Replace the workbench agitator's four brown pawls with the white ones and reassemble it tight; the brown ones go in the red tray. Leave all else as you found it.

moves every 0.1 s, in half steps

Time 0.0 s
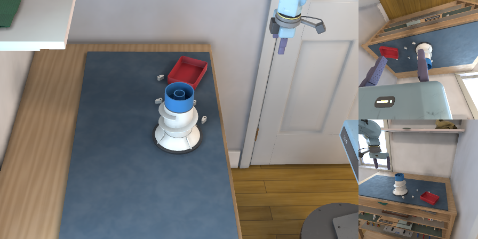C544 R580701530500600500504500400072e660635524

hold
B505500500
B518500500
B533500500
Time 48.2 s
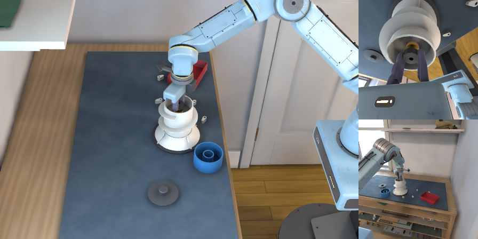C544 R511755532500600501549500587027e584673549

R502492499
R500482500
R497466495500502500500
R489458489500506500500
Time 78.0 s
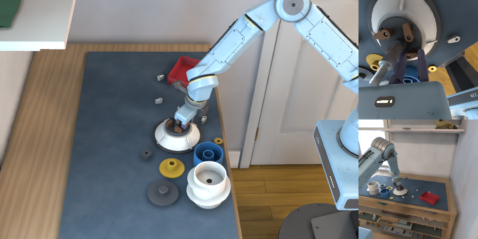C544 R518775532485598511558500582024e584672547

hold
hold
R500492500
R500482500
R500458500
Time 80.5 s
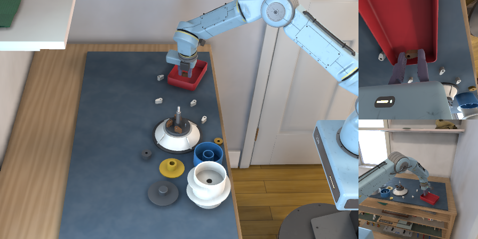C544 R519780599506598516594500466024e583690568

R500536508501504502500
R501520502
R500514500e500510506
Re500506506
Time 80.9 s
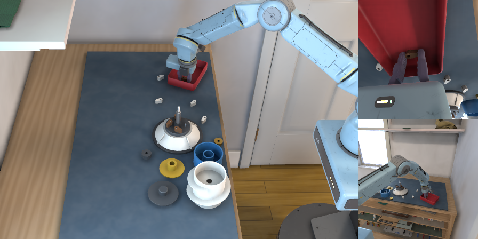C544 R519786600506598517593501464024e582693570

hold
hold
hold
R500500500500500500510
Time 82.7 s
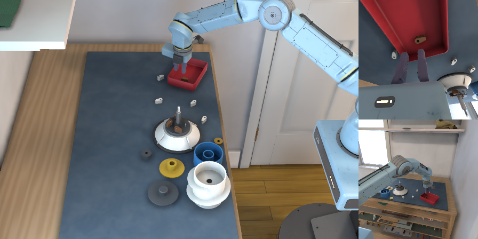C544 R511775600502600505585501447020e582693570

R431498504472548518500
R429500505475548521500
R431504504479546522500
R448514506484538519500
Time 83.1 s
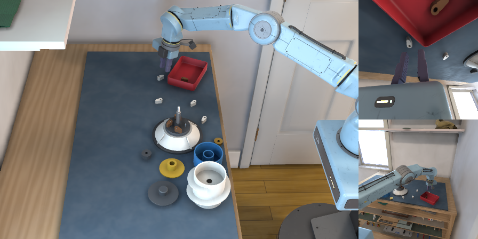C544 R497776601486598490562501421020e577709572

R462526504489526513500
R478530502494514508500
R492524500
R500514500
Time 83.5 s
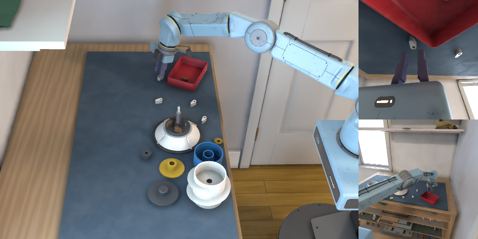C544 R493781601480597487554500416020e575717573

R501504502501500502500
hold
hold
hold
R500504500
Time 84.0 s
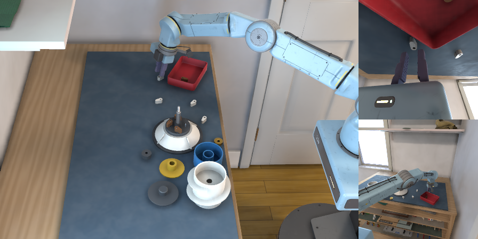C544 R493781601479597487554500416020e576717573

R500508500
R500510500
R500512500
R500516500
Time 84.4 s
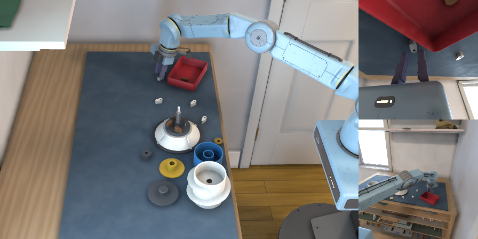C544 R493783601479597487554500416020e576718573

R499518502
R497516503
R499512502
R499506502
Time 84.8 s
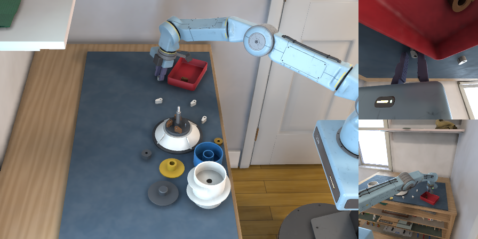C544 R493787602479597487554500416020e575721573

hold
hold
R500500500500500500479
hold
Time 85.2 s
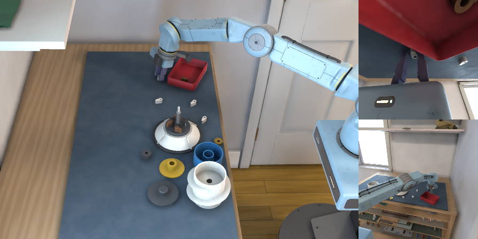C544 R493787602479597487554500416020e575722573

hold
hold
hold
hold
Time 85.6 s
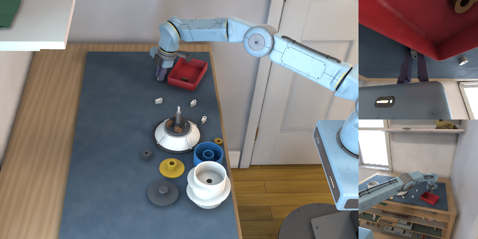C544 R493787602479597487554500416012e575722573

hold
hold
R500492500
R500480500
R499458498
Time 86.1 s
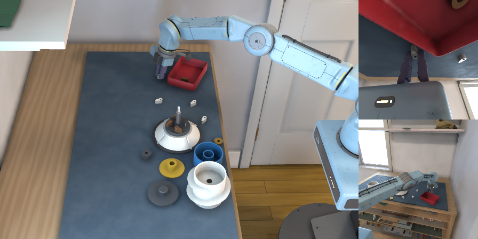C544 R493784602479597487554500416012e575720573

R501444496
R507448479500496500500
R514466459499494498500
R520482435500492500500
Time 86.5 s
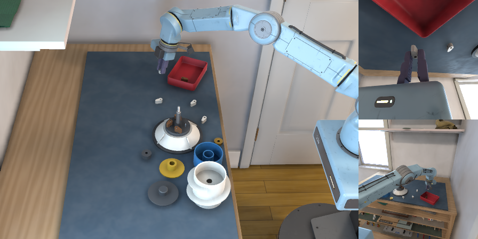C544 R495775596480597487557500418012e577709573

R523494417500488500500e526422495
R526498406500486500500
R529500401500486500500
R530504395500486500500
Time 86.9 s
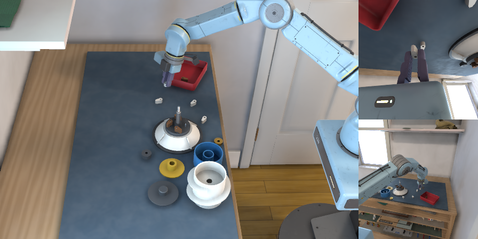C544 R500775575481597485565501424012e582693570

R530512395499486498500
R524530413499488498500
R518548437500490500500
R511550464
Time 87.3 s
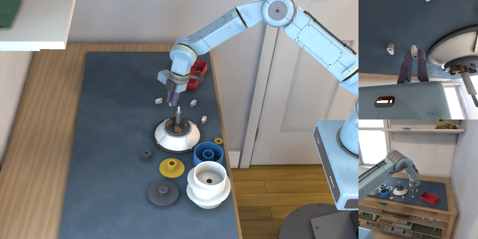C544 R505782558483597484571501430012e582687565

R506542484500498500500
R503528495
R501518498
R500506500
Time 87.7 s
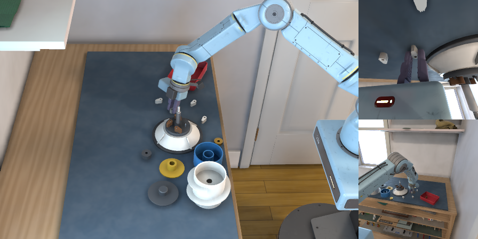C544 R505787557483597484571501430012e580690564

R500504500
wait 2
R500504500500500500510
R500504500500500500508
hold
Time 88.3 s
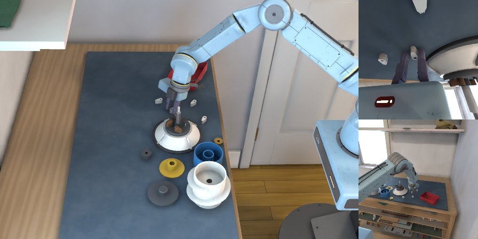C544 R505788557483597484571501430020e580690564

hold
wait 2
R502498499
R503496497
R501488498
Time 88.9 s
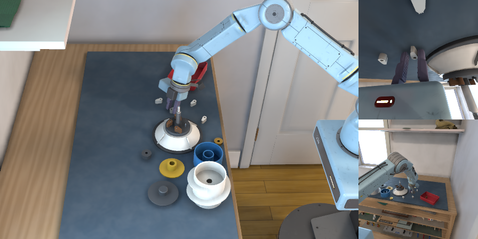C544 R506787557483597484571501430020e580690564

R499480498499498498500
R500472500499492498500
R502472501503482497513
R505482505509462494500
